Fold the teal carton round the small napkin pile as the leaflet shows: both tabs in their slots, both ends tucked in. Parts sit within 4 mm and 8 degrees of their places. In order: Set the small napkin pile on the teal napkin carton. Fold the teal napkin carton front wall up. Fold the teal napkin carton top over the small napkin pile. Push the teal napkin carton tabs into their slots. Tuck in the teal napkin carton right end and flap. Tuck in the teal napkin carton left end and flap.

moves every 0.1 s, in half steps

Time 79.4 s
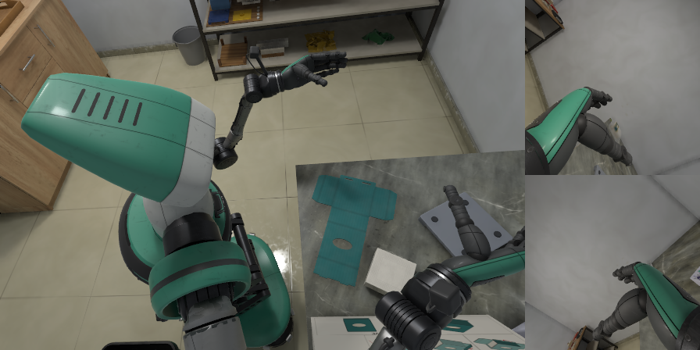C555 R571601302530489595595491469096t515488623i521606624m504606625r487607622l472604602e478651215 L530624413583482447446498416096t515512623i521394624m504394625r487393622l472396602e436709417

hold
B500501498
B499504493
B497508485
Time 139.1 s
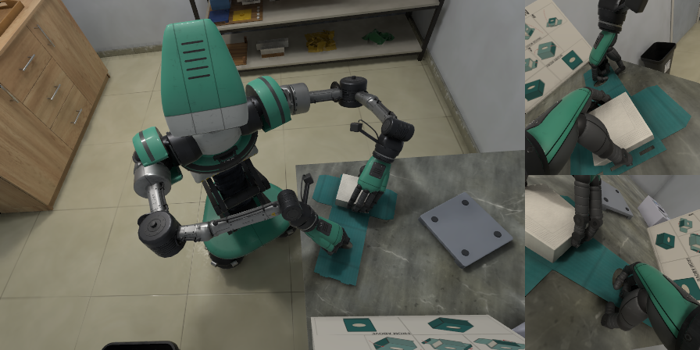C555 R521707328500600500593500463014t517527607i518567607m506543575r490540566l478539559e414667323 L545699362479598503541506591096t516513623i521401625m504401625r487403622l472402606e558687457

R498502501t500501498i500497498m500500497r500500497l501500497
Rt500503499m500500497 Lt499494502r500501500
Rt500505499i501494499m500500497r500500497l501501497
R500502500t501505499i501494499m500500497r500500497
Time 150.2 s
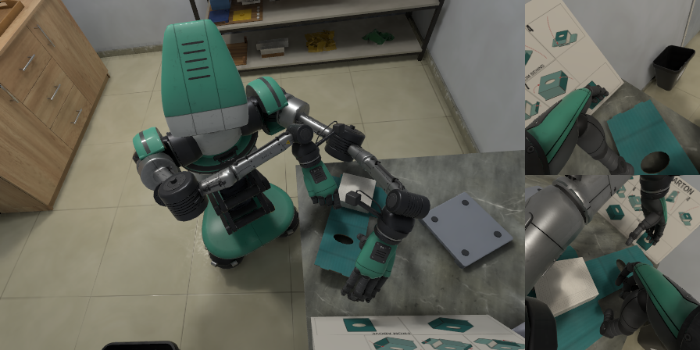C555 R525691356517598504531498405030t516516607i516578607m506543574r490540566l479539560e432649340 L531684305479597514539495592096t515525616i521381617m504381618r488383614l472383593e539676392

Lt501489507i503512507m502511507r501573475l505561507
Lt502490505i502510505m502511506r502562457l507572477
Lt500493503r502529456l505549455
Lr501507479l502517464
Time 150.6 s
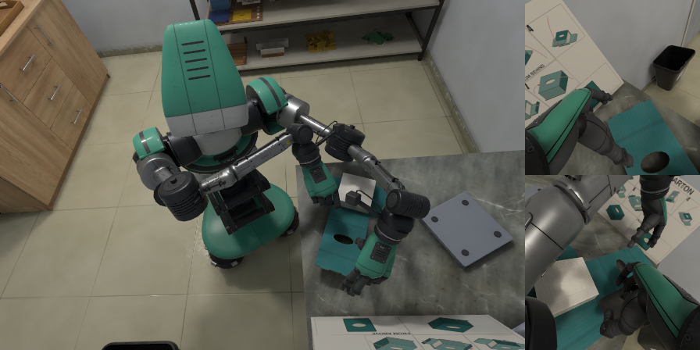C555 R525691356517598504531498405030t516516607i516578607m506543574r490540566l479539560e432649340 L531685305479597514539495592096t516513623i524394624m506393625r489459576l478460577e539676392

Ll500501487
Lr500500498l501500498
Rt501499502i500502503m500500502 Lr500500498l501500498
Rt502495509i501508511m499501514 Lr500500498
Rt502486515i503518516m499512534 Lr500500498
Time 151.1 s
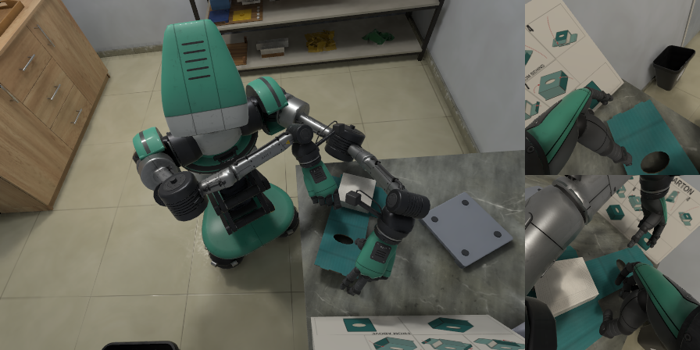C555 R525691356517598504531498405033t517514610i516582613m506543579r490540566l479539560e432649340 L531685305479597514539495592096t515512623i524394624m507394625r490460569l479462562e539676392

Rt499478514i504523512m499542546 Lr500500498l500500498
Rt498479507i506517505m501555534 Lr500500498
Rt499487500i503507500m501548514 Ll500499499
Rt499495499i504501500m501526502
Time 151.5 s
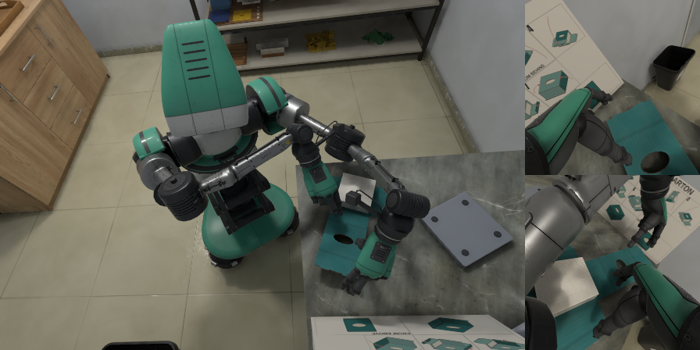C555 R525691356517598504531498405096t516489624i522605625m506596626r490540566l479539560e432649340 L531685305479597514539495592096t515512623i524394624m507394625r490460566l479461560e539676392

Ri502501500
Rt499499500m500503500
R498496501 L498494501
R499488503 L498486501499500498500
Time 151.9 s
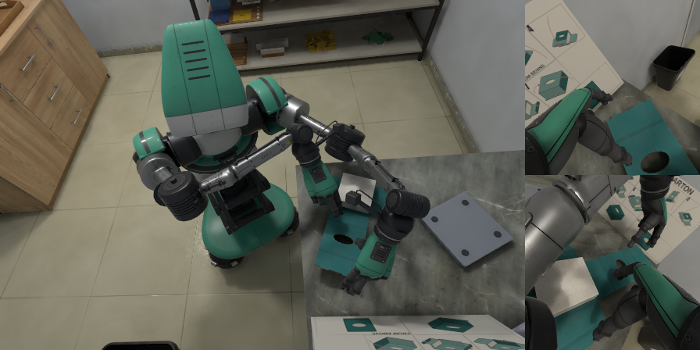C555 R525691356517598504531498405096t515488623i523605625m506606626r490540566l479539560e432649340 L531684305479597514539495592096t515512623i524394624m507394625r490460566l479461560e539675392

R499478503e503502501 L498476501e490482499
R499470503e503498501 L498468504e483470499
R498462504499500498500e499484506 L498460504e477456501
R498460504e498478508 L498458504e475450502
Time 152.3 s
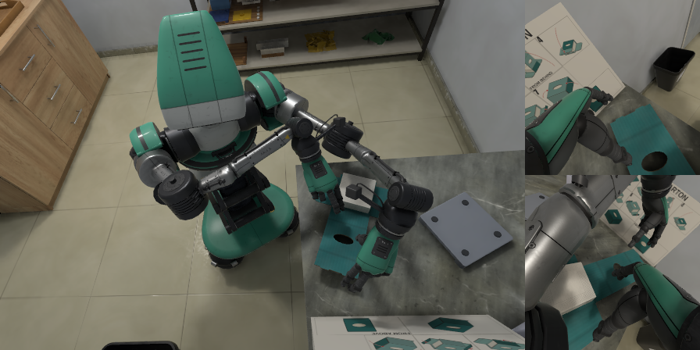C555 R525684357517598504531498405096t515487623i523605625m506606626r490540566l479539560e432647341 L531677305480597514539495592096t515512623i524394624m507394625r490460566l479461560e536669391

R498452501e498474511 L498452501e474444500
R500456500e499476510 L500454500e476446499
R500464500e499480510 L500464500e478454500
R500468500e497478509 L500468500499500498500e481456503
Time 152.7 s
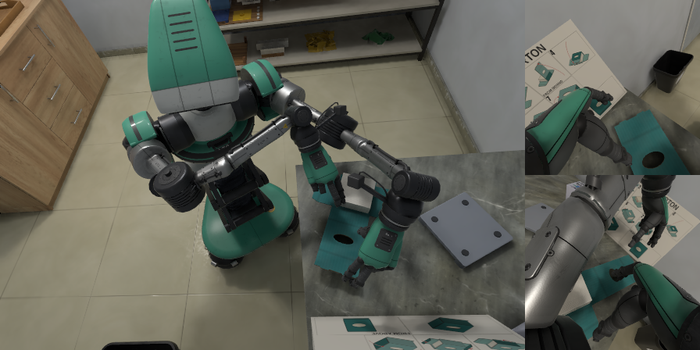C555 R524675357518598504531498405096t515487623i523605625m506606626r490540566l479539560e432642343 L531668305480597514539495592096t515512623i524394624m507394625r490460566l479461560e531657391

R498466501e495472510 L500464500e478448503
R498464501e496470512 L500462500e475442502
R500464500e498472511 L500466500e474444500
R500466500e498472511 L500466500e474442500
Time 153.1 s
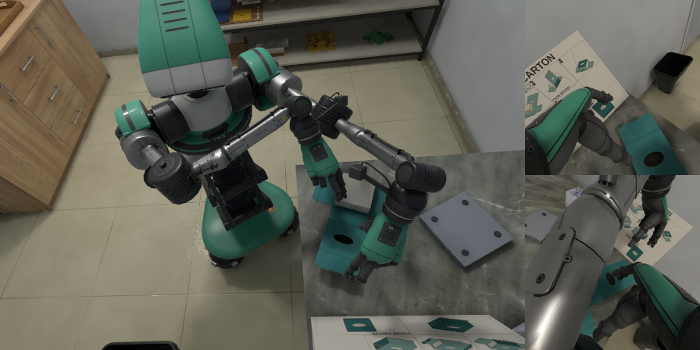C555 R524667357518598503531498405096t515487623i523605625m506606626r490540566l479539560e431636345 L531660305480597513539495592096t515512623i524394624m507394625r490460566l479461560e526645392

R500462500e498470511 L500460500e469432501
R500462500e498470511 L498456504e474438505
R498468501e497474509 L495454508497500499500e486450507
R500464500e498470511 L494440509496500498500e489446512
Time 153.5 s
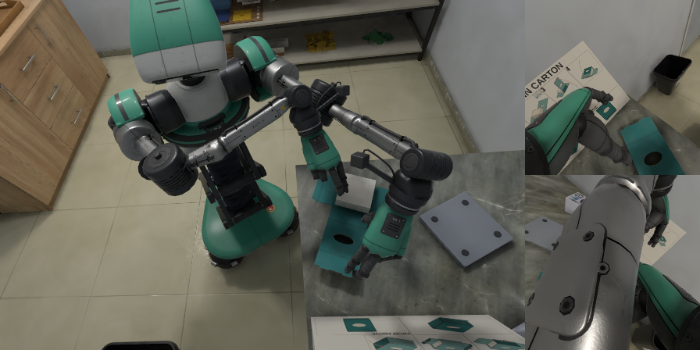C555 R524659357518598504531498405096t515487623i523605625m506606626r490540566l479539560e430630347 L530651306480597512539496592096t515512623i524394624m507394625r490460566l479461560e521633392

R500460500e496466512 L495432510495500496500e489440512
R498460501e498466511 L495426510495500496500e488438515
R498464501e498470511 L495434510496500498500e492446513
R500462500e499470510 L495434510496500498500e492446513
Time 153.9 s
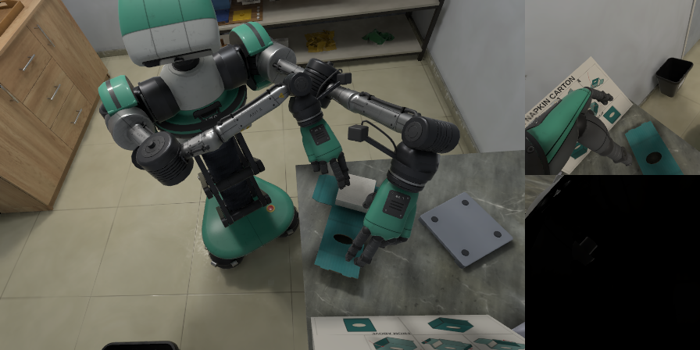C555 R524652357518598503531498405096t515487623i523605625m506606626r490540566l479539560e430623349 L529637308482598509539498592096t515512623i524394624m507394625r490460566l479461560e519620395

R502460499e500468512 L494434509e490446511
R500458500e499466510 L495432510496500498500e490442511
R498460501e499466510 L495434510496500498500e493446512
R500460500e499466510 L495436510496500498500e493446512
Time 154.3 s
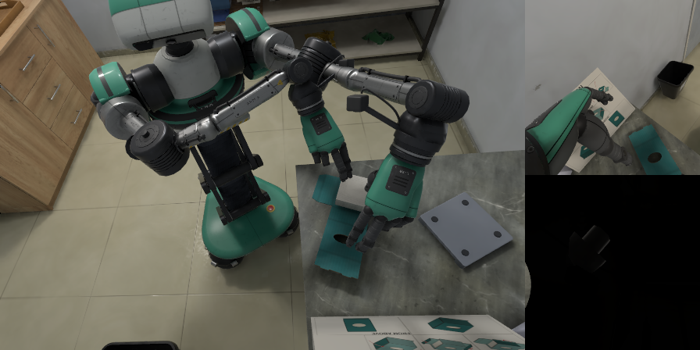C555 R525643357518598504531498405096t515487623i523605625m506606626r490540566l479539560e429615352 L528623310484598507539500592096t515512623i524394624m507394625r490460566l479461560e517608397

R500464500e501472509 L495446508497500499500e494452509
R500464500e500472507 L497446507497500499500e494452509
R502458499e499466510 L495436508497500499500e492444510
R500456500e501464509 L495434508497500499500e492442510
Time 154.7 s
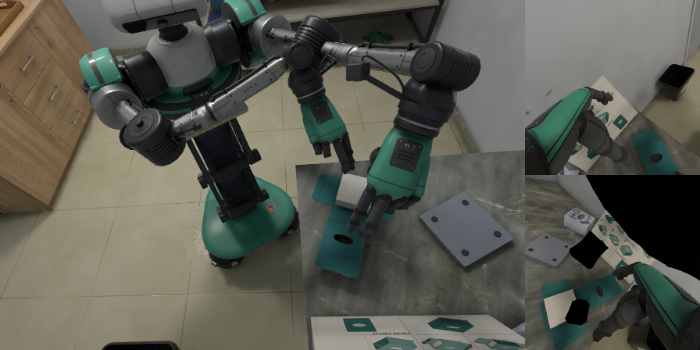C555 R525634356518598504531498405096t515487623i523605625m506606626r490540566l479539560e429609354 L527609312484599504539502592096t515512623i524394624m507394625r490460566l479461560e515596400

R498456501e501466509 L494434509496500498500e491440508
R500462500e500472507 L495446508e493450507
R500468500e502478506 L499456506e494460506
R502464499e503474508 L498452504e496456505
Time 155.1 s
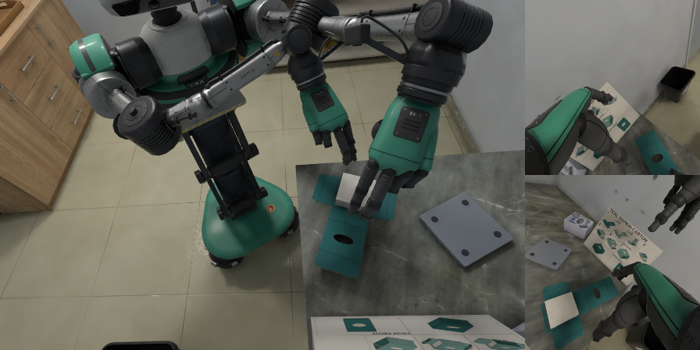C555 R524625357517598504531498405096t515487623i523605625m506606626r490540566l479539560e429602355 L527597313485599502539503592096t515512623i524394624m507394625r490460566l479461560e514585401

R502460499e503470508 L498446504499500498500e497452507
R498462501e503472508 L498450504e503460505
R498468501e502478506 L498460504e513474506
R500476500500500500500e503488505 L499470503498500501500e510480505
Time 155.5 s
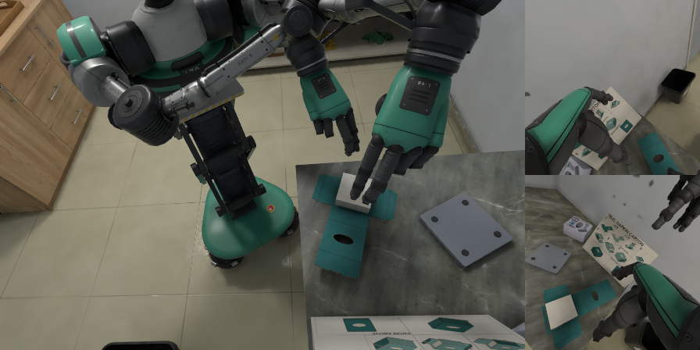C555 R525617356518598504531498405096t515487623i523605625m506606626r490540566l479539560e430597357 L526586314486599502539504592096t515512623i524394624m507394625r490460566l479461560e514577402

R502486499e504500507 L500482500e504486502
R500498500501500502500e506510506 L500494500500500500500
R500496500e505506504
hold
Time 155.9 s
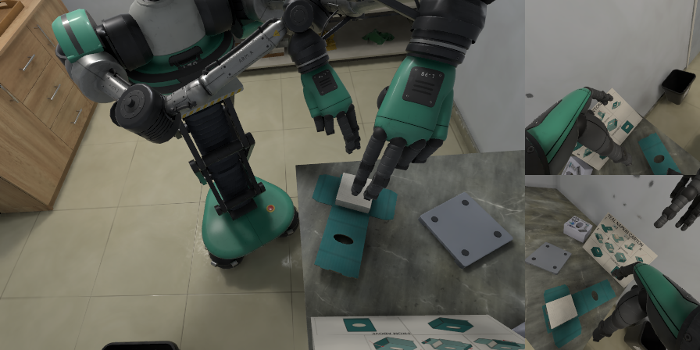C555 R525616356517598504531499405096t515487623i523605625m506606626r490540566l479539560e430597358 L526584314486599501539504592096t515512623i524394624m507394625r490460566l479461560e515575403

hold
hold
hold
hold
hold
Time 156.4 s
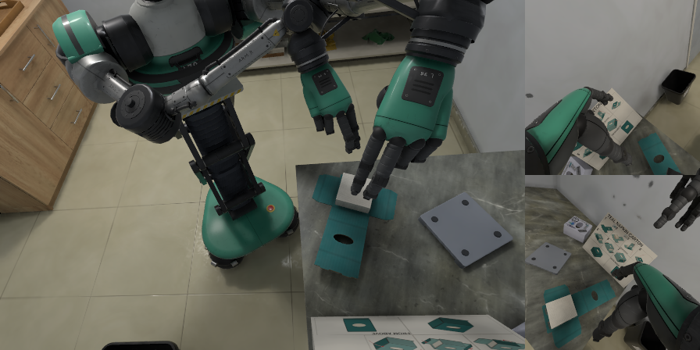C555 R525616356517598504531499405096t515487623i523605625m506606626r490540566l479539560e430597358 L526584314486599501539504592096t515512623i524394624m507394625r490460566l479461560e515575403

Le504492507
hold
hold
hold
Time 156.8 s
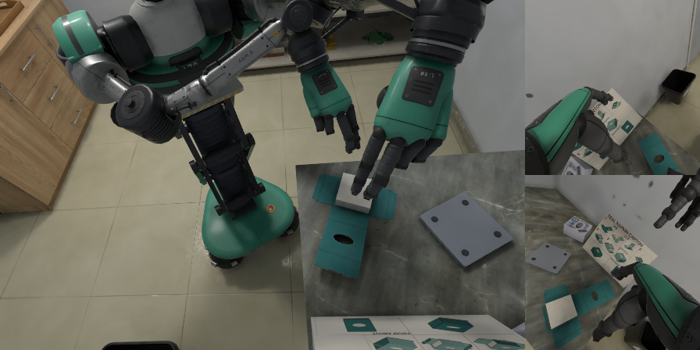C555 R525616356517598504531499405096t515487623i523605625m506606626r490540566l479539560e430597358 L526584314486599501539504592096t515512623i524394624m507394625r490460566l479461560e515574403

hold
hold
B499502498
B497506493
L502498503 B495512487
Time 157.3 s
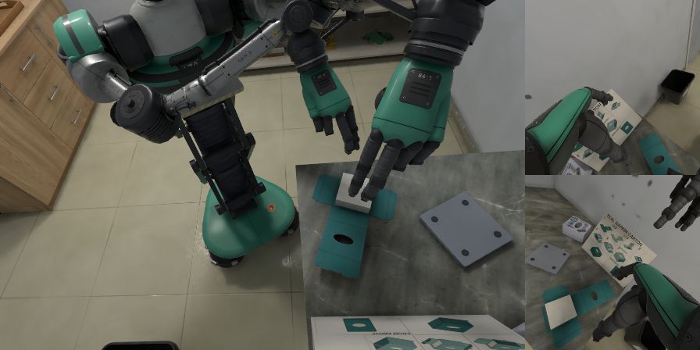C555 R524616356517598504529499404096t515487623i523605625m506606626r490540566l479539560e430597359 L525584314486599502540504592096t515512623i524394624m507394625r490460566l479461560e516574404

B493518481
B491523475
B489528470
B487533465
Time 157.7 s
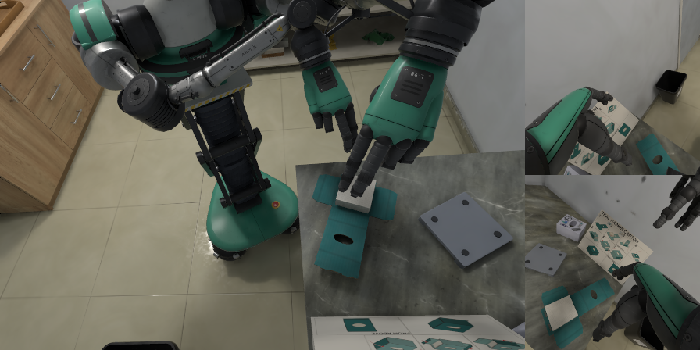C555 R525616357517598503522499402096t515487623i523605625m506606626r490540566l479539560e431597366 L523584315486599503547504588096t515512623i524394624m507394625r490460566l479461560e520574405

B486537460
B485539457
B485542455
B484544452
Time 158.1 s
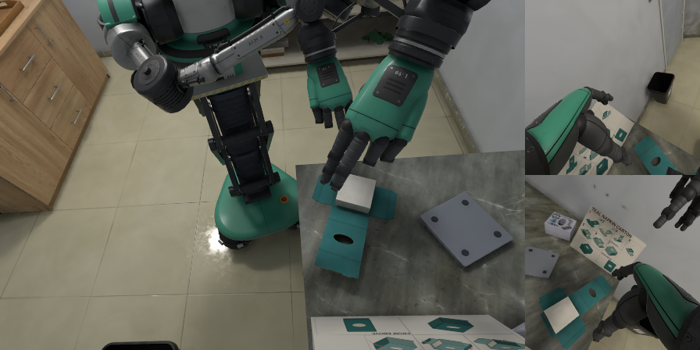C555 R526616359518598501511499401096t515487623i523605625m506606626r490540566l479539560e435597379 L519584317487599504557504582096t515512623i524394624m507394625r490460566l479461560e527574407

B483546451
B483546451
B483545451
B484544452
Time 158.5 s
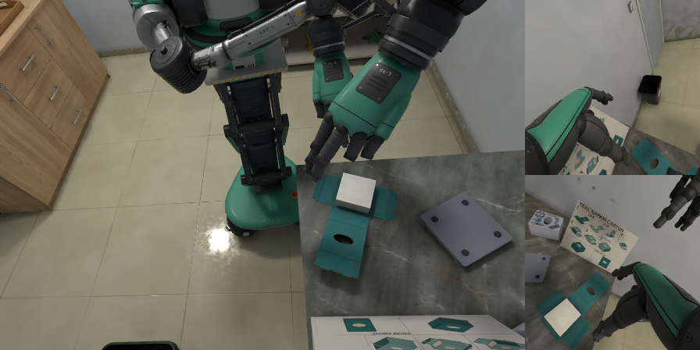C555 R528616360517598498494499400096t515487623i523605625m506606626r490540566l479539560e440597394 L515584321487599506570504572096t515512623i524394624m507394625r490460566l479461560e536574407

B484542455
B485539457
B486536461
B488532465
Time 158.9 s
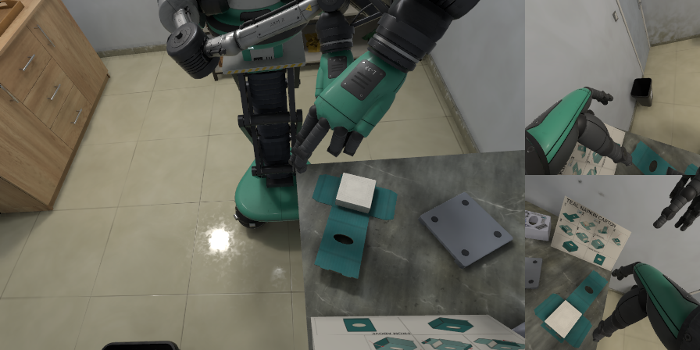C555 R530616361517598495481499402096t515487623i523605625m506606626r490540566l479539560e447597406 L511584324488599508578504562096t515512623i524394624m507394625r490460566l479461560e543574407

B489527470
B491522475
B493518481
B495512487
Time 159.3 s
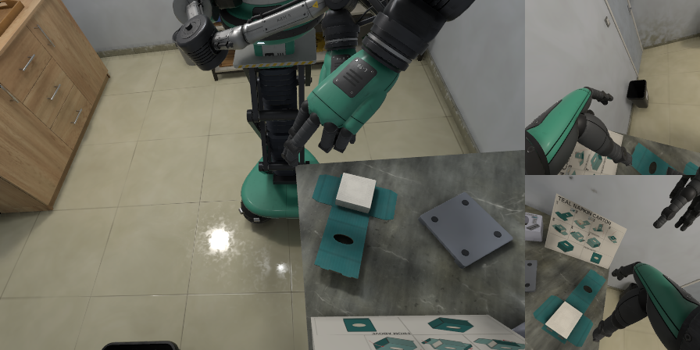C555 R531616362516598494475499403096t515487623i523605625m506606626r490540566l479539560e452597413 L510584325489599509582504557096t515512623i524394624m507394625r490460566l479461560e548574406

B498506494
B499503497
B499506494
B498512488
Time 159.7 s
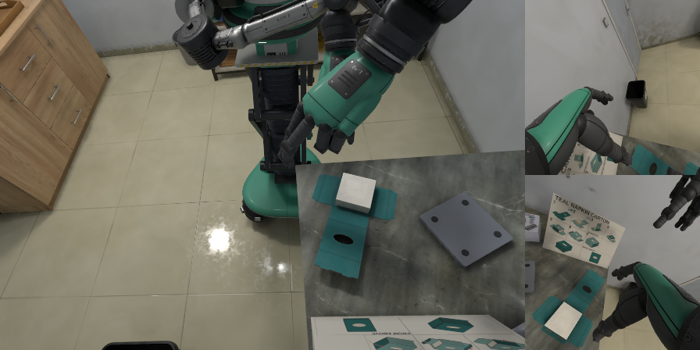C555 R530616361517598494473499404096t515487623i523605625m506606626r490540566l479539560e453597414 L508584325489599509583504556096t515512623i524394624m507394625r490460566l479461560e549574406

B497518481
B495524475
B494530470
B494535465
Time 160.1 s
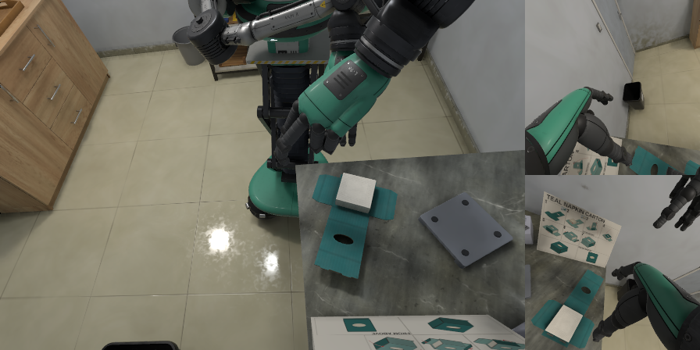C555 R532616360516598493465499406096t515487623i523605625m506606626r490540566l479539560e458597418 L507584326490599510587504549096t515512623i524394624m507394625r490460566l479461560e553574403

B494539460
B494543456
B493546453
B493548451
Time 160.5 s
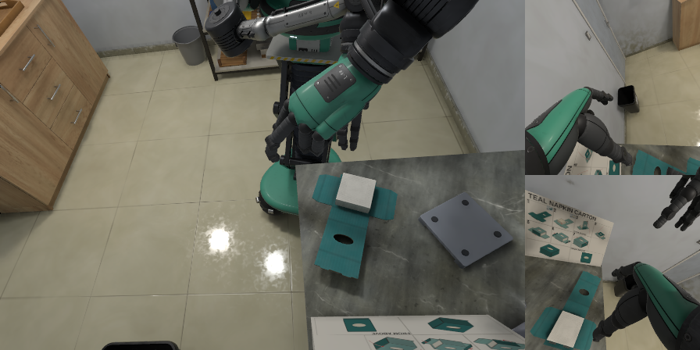C555 R534616356515598491453499412096t515487623i523605625m506606626r490540566l479539560e468597424 L505584326491599511593504536096t515512623i524394624m507394625r490460566l479461560e561574396

B493549450
B493551449
B492551448
B492550448
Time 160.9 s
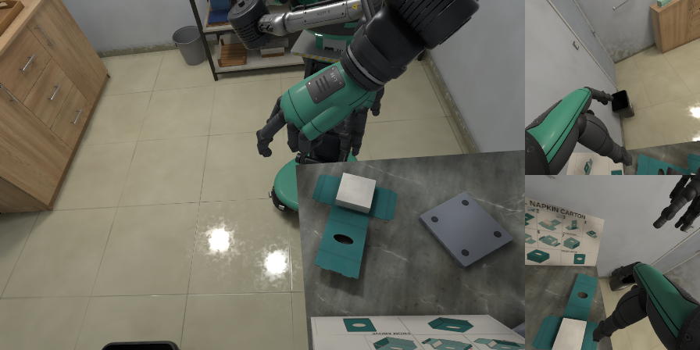C555 R536616352513598488440499420096t515487623i523605625m506606626r490540566l479539560e481597429 L503584326493599512598504521096t515512623i524394624m507394625r490460566l479461560e568574388

B493548450
B493546453
B493543456
B494540459
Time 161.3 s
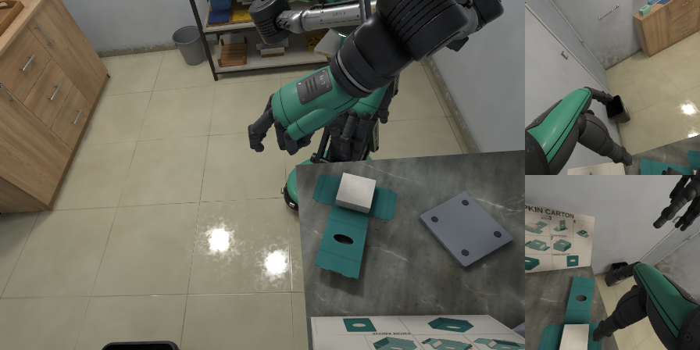C555 R537616347511598487429499429096t515487623i523605625m506606626r490540566l479539560e494597432 L501584327495599513600504508096t515512623i524394624m507394625r490460566l479461560e574574379

B495536464
B495531469
B495525474
B496519479
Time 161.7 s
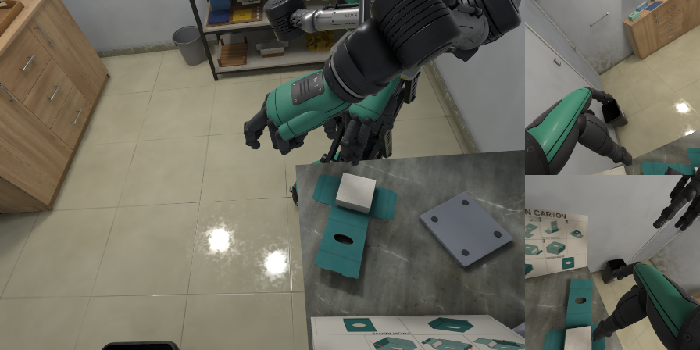C555 R538616344510599486423499436096t515487623i523605625m506606626r490540566l479539560e503597433 L500584327496599514600504499096t515512623i524394624m507394625r490460566l479461560e577574372

B498513486
B499508492
hold
hold
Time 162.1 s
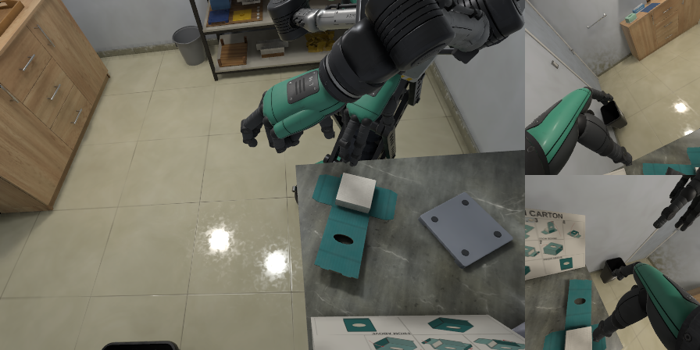C555 R537616344510598486422499438096t515487623i523605625m506606626r490540566l479539560e505597433 L499584328496599514600504497096t515512623i524394624m507394625r490460566l479461560e578574370

hold
hold
hold
hold
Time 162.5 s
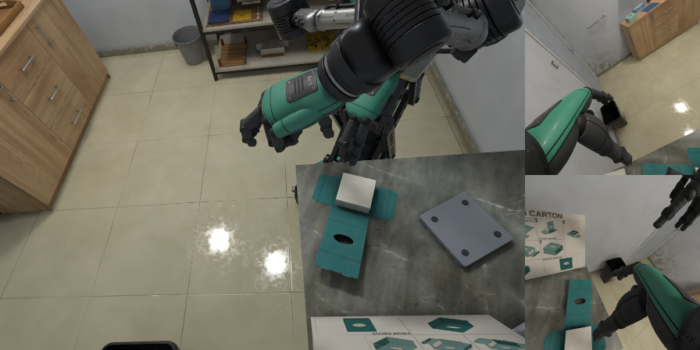C555 R537616344510598486422499438096t515487623i523605625m506606626r490540566l479539560e505597433 L498584328496599513600504497096t515512623i524394624m507394625r490460566l479461560e578574370

hold
hold
hold
R493506507500496500500
R485514514500492500500e469502515
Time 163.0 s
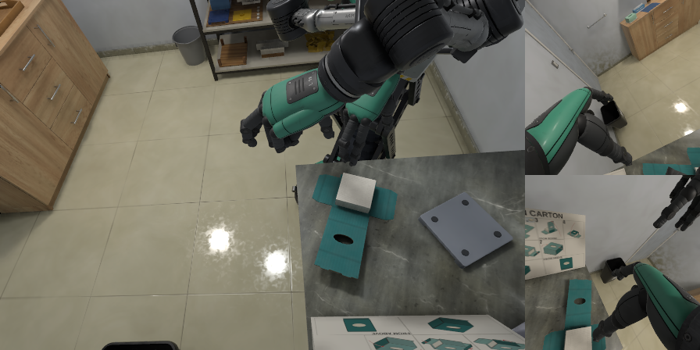C555 R537616345510598486423499437096t515487623i523605625m506606626r490540566l479539560e504598433 L499584328496599514600504497096t515512623i524394624m507394625r490460566l479461560e578574370

R475526521500488500500e449498528
R470538527500482500500e437498539 L500500500
R468552531502476499500e434512545 L502510499500496500500
R469558530502470499500 L507520496500492500500
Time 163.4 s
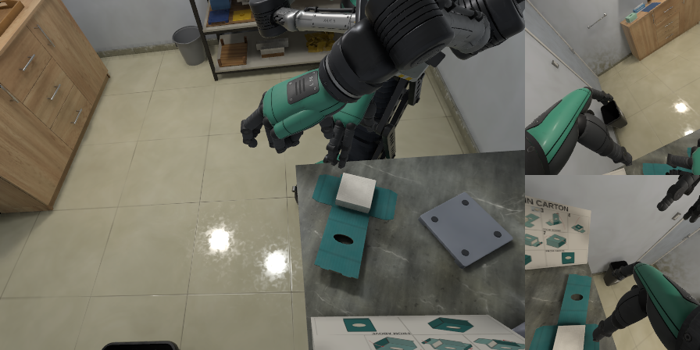C555 R531624350511599487432498427096t515487623i523605625m506606626r490540566l479539560e492599441 L499585328496599513600504498096t515512623i524394624m507394625r490460566l479461560e580576368

R476564523501468497500 L513534491503484501500
R484566515500466500500 L520546487504478499500
R489568512500464500500 L526562481504472499500
R490568514500464500500 L528572481504468499500
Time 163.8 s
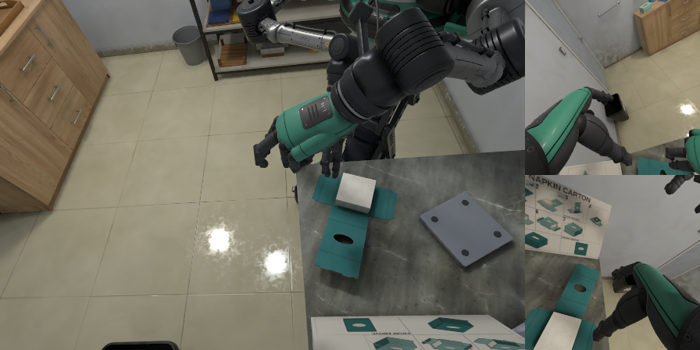C555 R527638354514599490452498412096t515487623i523605625m506606626r490540566l479539560e483608450 L503595325494599515599504514096t515512623i524394624m507394625r490460566l479461560e590589359

R490568514499466498500 L530578483504466499500
R489568512499466498500 L531578482504466499500
R489568512500466500500 L530580480504466499500
R489568512500466500500 L532582479504466499500e562548493
